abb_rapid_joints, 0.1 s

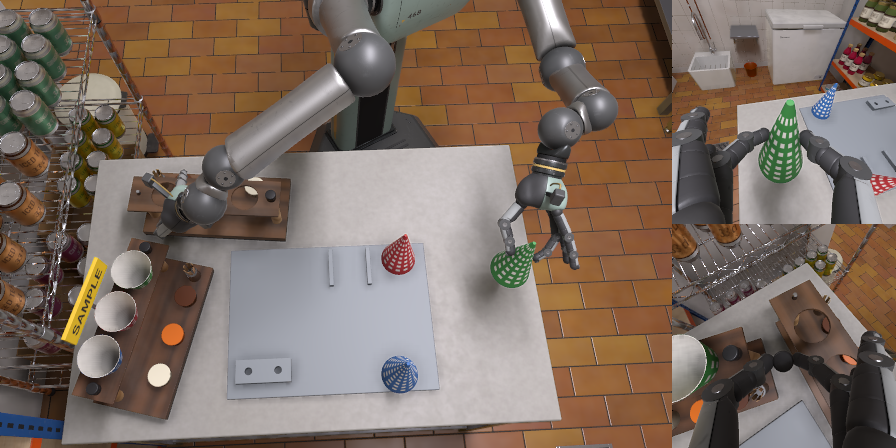R joints 121 11 107 94 25 46 14, 277 -732 195, -48 -32 -82, -56 83 1, 19, tips 0 -20 145, 23 89 140, 0 16 146, -23 86 142. L joints 62 -5 -30 78 -63 -53 158, 710 -167 263, 61 -58 -54, -69 -73 1, 32, tips 0 26 145, 23 -87 141, 0 -24 147, -23 -86 140. Torso joints 710. Base. Camera 849 -661 1255, -34 19 -92, 49 87 1
T_ROB_R: MoveAbsJ [121.4,11.2,106.9,93.7,25.2,45.7,14.2], vmax, fine, tool0;
T_ROB_R: g_MoveTo 18.9;
T_ROB_R: Set_thumb [0.0,-20.2,144.9];
T_ROB_R: Set_index [23.0,89.4,139.8];
T_ROB_R: Set_middle [0.0,16.4,146.3];
T_ROB_R: Set_ring [-23.0,86.0,141.9];
T_ROB_L: MoveAbsJ [61.8,-4.9,-30.0,78.1,-63.1,-53.3,157.7], vmax, fine, tool0;
T_ROB_L: g_MoveTo 31.9;
T_ROB_L: Set_thumb [0.0,26.1,145.2];
T_ROB_L: Set_index [23.0,-86.8,140.8];
T_ROB_L: Set_middle [0.0,-23.6,146.6];
T_ROB_L: Set_ring [-23.0,-86.5,140.2];
Set_torso [710.3];
Set_base [0.0,0.0,0.0];

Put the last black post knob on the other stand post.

T_ROB_R: MoveAbsJ [121.2,13.8,102.8,96.7,25.8,41.4,10.6], vmax, fine, tool0;
T_ROB_R: g_MoveTo 3.5;
T_ROB_R: Set_thumb [0.0,-14.6,143.4];
T_ROB_R: Set_index [23.0,89.6,139.8];
T_ROB_R: Set_middle [0.0,8.8,143.8];
T_ROB_R: Set_ring [-23.0,90.1,139.0];
T_ROB_L: g_MoveTo 17.1;
T_ROB_L: Set_thumb [0.0,21.0,143.7];
T_ROB_L: Set_middle [0.0,-16.1,144.7];
T_ROB_L: Set_ring [-23.0,-87.2,140.3];
